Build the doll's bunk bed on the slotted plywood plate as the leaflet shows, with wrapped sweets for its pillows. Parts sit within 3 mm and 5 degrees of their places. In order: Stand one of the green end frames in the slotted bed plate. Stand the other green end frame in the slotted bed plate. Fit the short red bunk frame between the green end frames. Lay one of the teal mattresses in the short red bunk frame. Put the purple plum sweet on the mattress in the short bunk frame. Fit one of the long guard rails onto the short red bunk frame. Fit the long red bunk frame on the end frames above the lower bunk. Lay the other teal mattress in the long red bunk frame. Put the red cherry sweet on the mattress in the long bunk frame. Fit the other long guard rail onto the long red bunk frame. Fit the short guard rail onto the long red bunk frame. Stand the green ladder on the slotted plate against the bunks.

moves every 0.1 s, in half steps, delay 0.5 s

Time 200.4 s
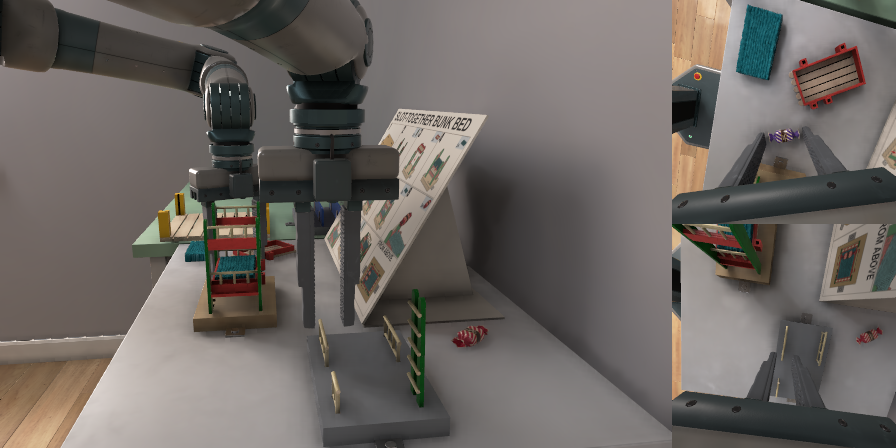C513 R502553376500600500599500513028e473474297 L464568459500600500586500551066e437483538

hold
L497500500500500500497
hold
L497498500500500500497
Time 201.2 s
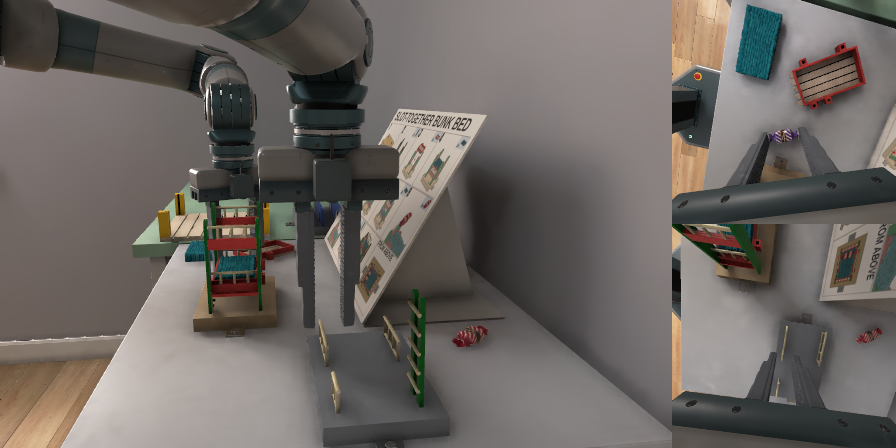C513 R502553376500600500599500513028e473474297 L464568459500600500586500551053e437483538

L500442500
L499410498
L499386496e505432504
L500374493500502500500e509422496
L500376480500508500500
L504386465500518500500
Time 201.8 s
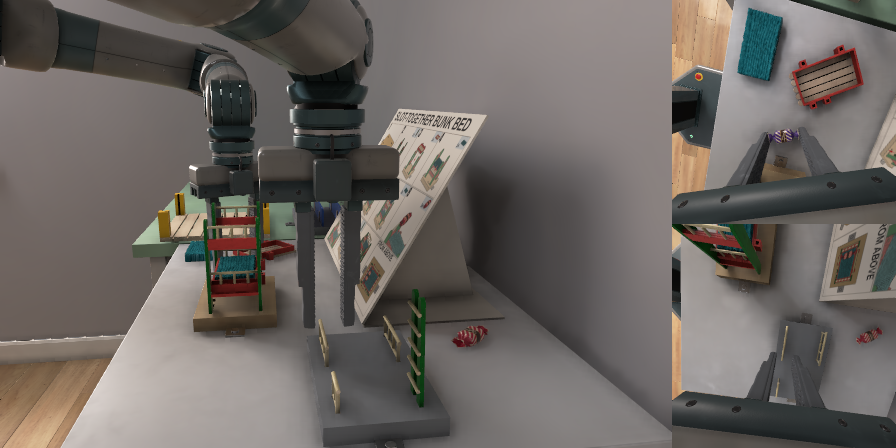C513 R502553376500600500599500513028e473474297 L464564459500600500586500551053e437481538

L509396444500526500500
L514404423501536502500
L517412407501540502500
L518418401500542500500
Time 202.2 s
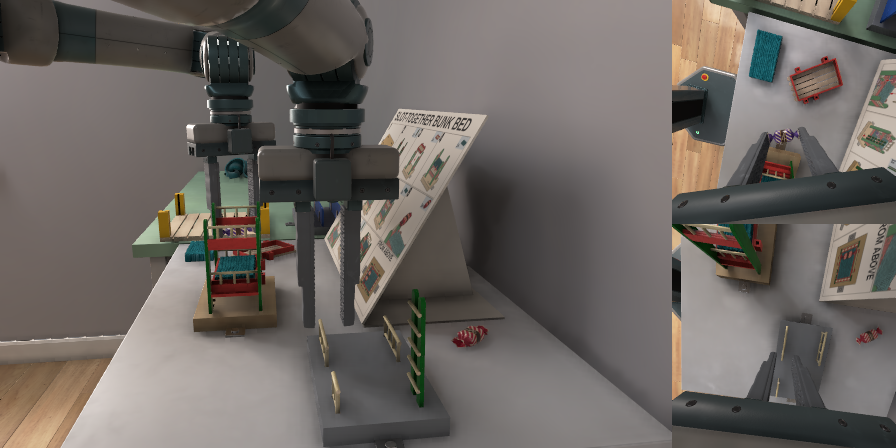C513 R502553376500600500599500513028e473473297 L464546458500600500587500550053e438470539

L517436407500538500500
L513460419500530500500e547474425
L510500439500522500500e535496443
L507538458499514498500
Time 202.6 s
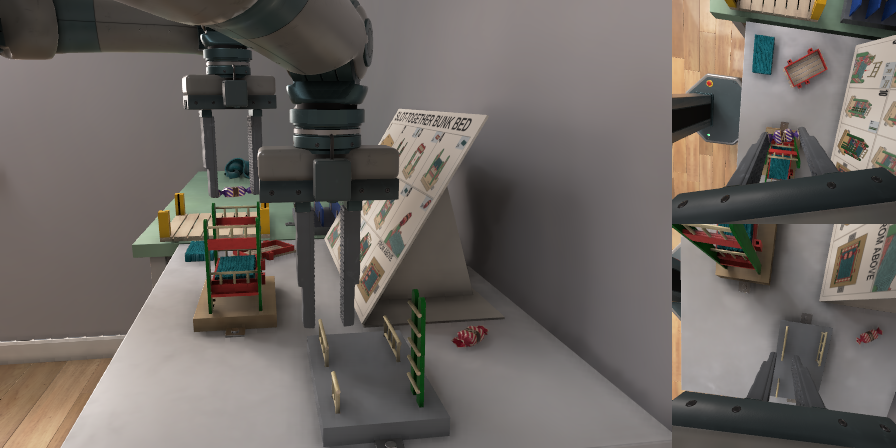C513 R502553376500600500599500513028e473473297 L466530448500600500594500534053e445461530

L504576478499508498500
L500606490
L498616497
L497610500
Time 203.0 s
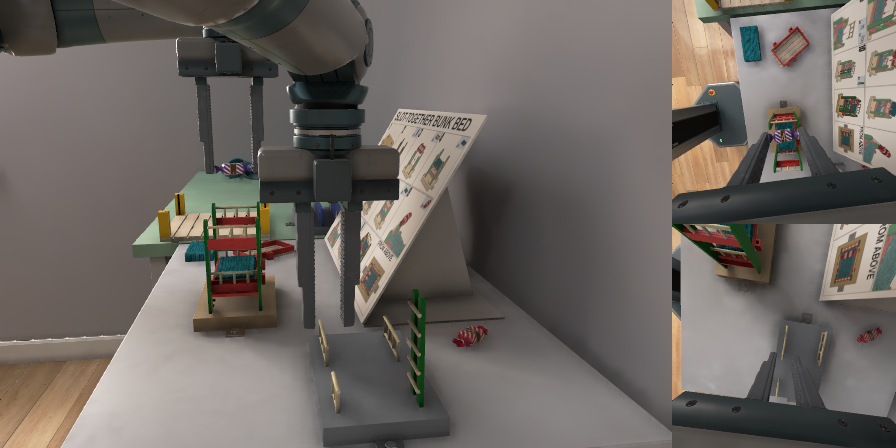C513 R502553376500600500599500513028e473474297 L469523434500600500599500516053e454455517

L497588502
L496562501
L496538501
L497520500
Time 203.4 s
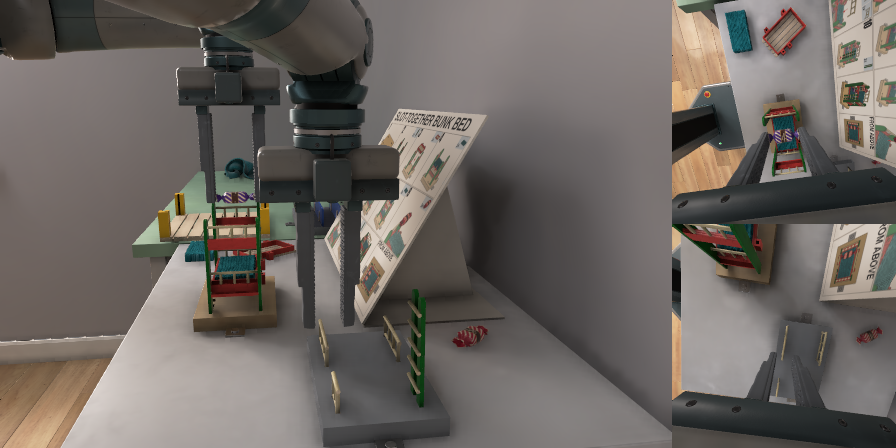C513 R502553376500600500599500513028e473474297 L469537431500600500599500513053e456465514

hold
hold
hold
L498498501
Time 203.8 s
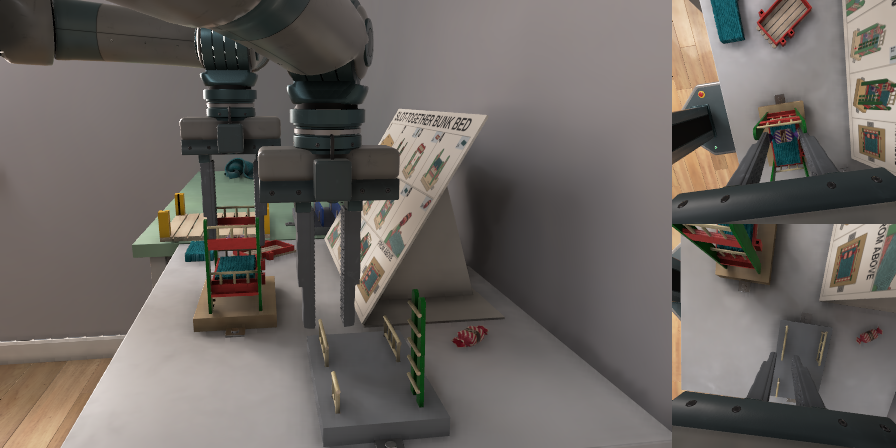C513 R502553376500600500599500513028e473474297 L469549431500600500599500513053e456473514

R497500502 L498498501500500500493
R495512504 L497502502
R494524505 L498506504
R494536505 L498510504
R495542504 L498510504
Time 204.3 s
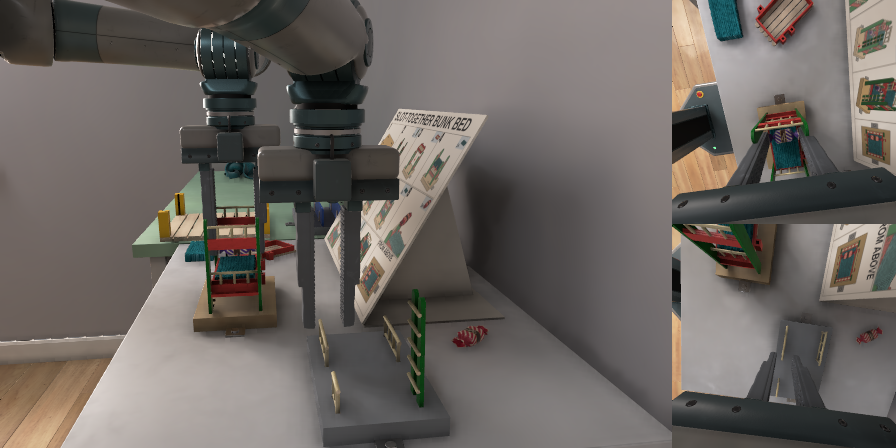C513 R502553376500600500599500513028e473474297 L469550431500600500599500513053e456474514

R497536502
R498528501
hold
hold
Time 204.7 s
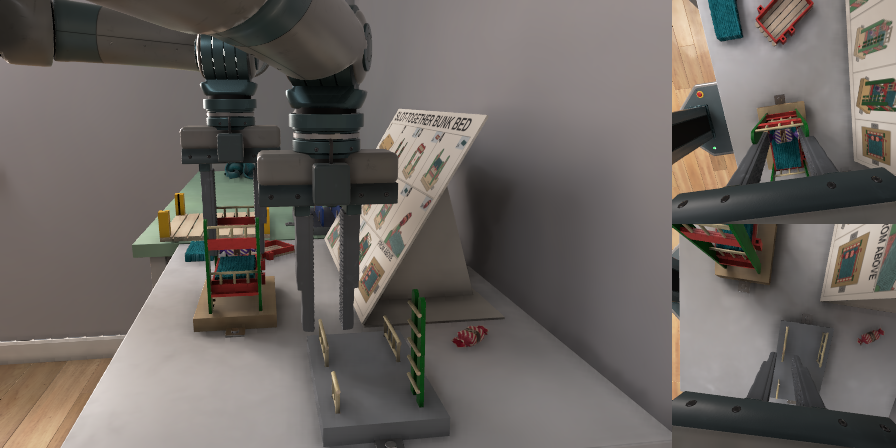C513 R502556377500600500599500513028e473476298 L469551431500600500599500513053e456474514

R497500500
R497500500502500499493 L497500500500500500511
hold
hold
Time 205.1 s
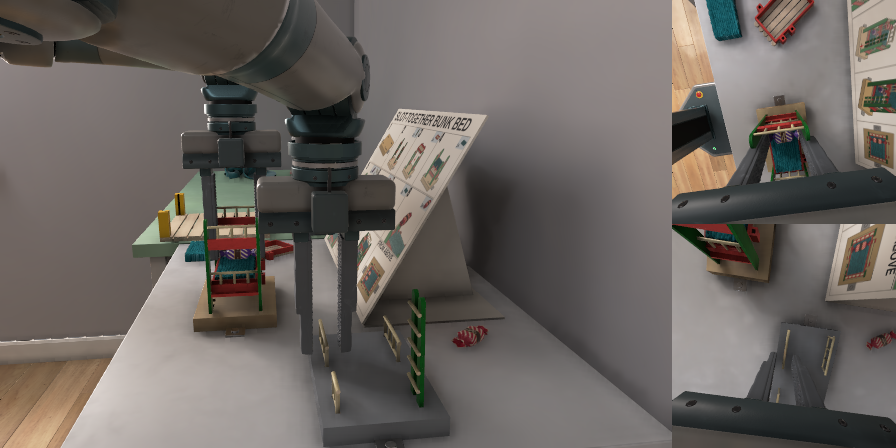C513 R501561377500600500599500513028e473479298 L469552431500600500599500513053e455475515

R498498501500500500493 L498498501
hold
R498498501500500500495
hold
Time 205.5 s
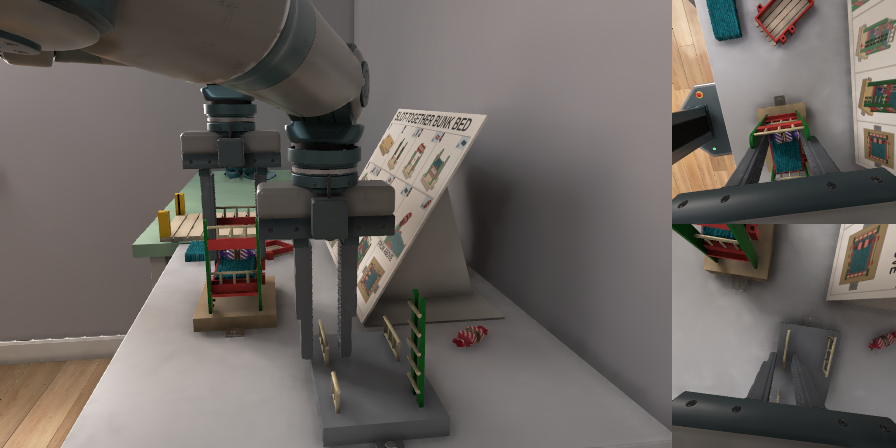C513 R501562377500600500599500513021e473479298 L469552431500600500599500513064e455475514

R497496500500500500497
hold
hold
L497496500
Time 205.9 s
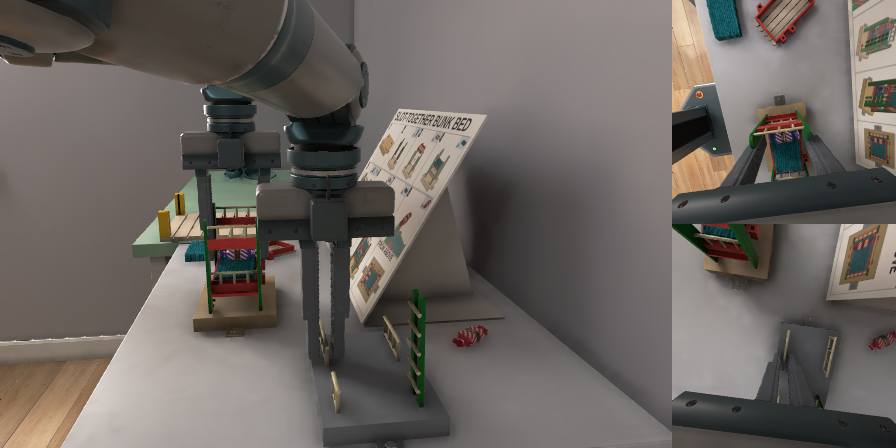C513 R501562377500600500599500513007e473479298 L469552431500600500599500513064e455475515

R497498500500500500497 L497480500
L497458500
L497422500e503446500
R498498501500500500504 L498392501
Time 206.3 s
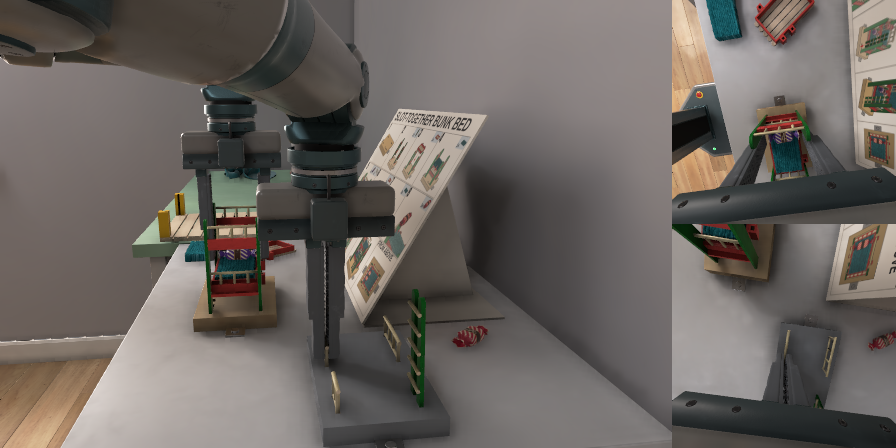C513 R501562377500600501599500513003e473479298 L469552431500600500599500513064e455475515

L498370501
L497364502
L499378508500494500500
L498400518501486502512
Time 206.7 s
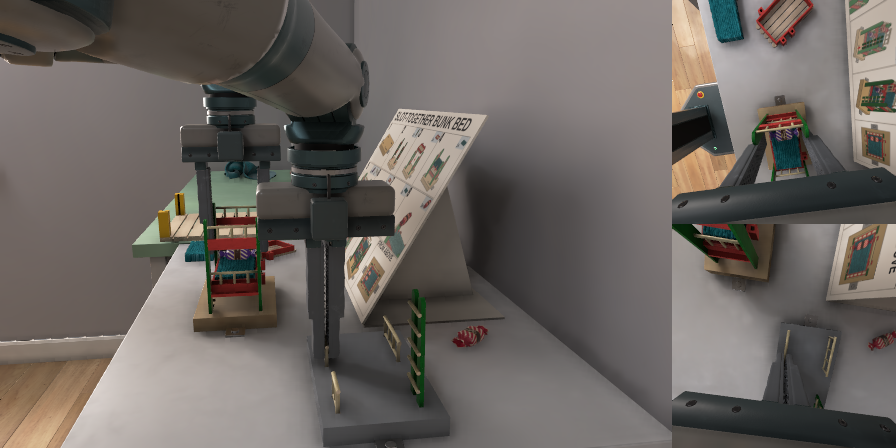C513 R501562377500600501599500513003e473479297 L469547431500600500599500513064e456472515

L501438532501472502500
L500474544500462500500
L499504550500454500500
L500522552500450500500e473508544
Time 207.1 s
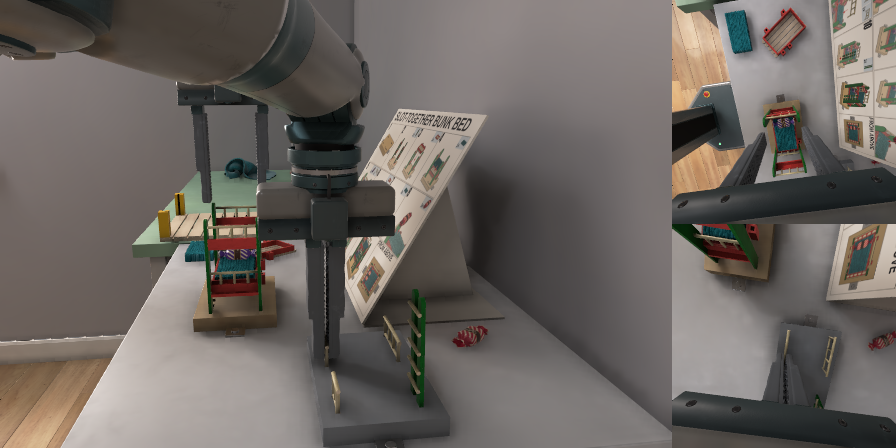C513 R501562377500600501599500513003e473479298 L469525432501600500599500514064e455458515

R497498500 L501530549500448500500
R497496500 L501534549500448500500
R497484500 L499536547500448500500
R498468501 L501536549500448500500
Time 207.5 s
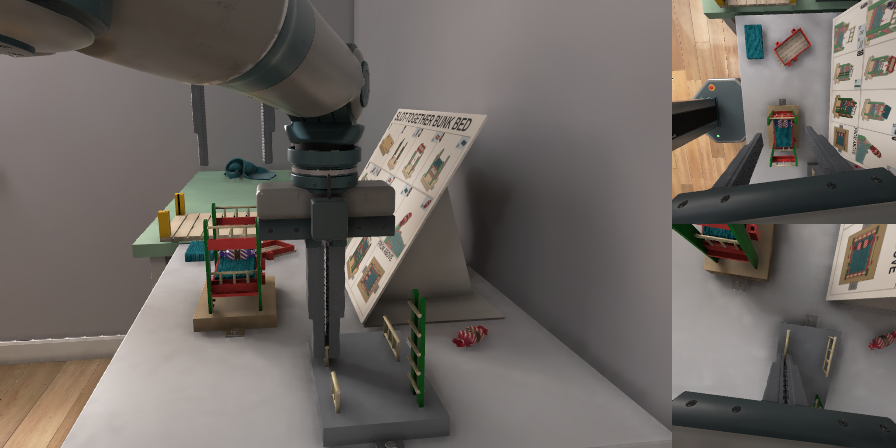C513 R501562377500600501599500513003e473479298 L470520437500600500595500531076e451454520

R495442506 L501534549500448500500
R491422514 L499534547500448500500
R481412531e514450522 L501534546500448500500
R472414550 L501536546500448500500
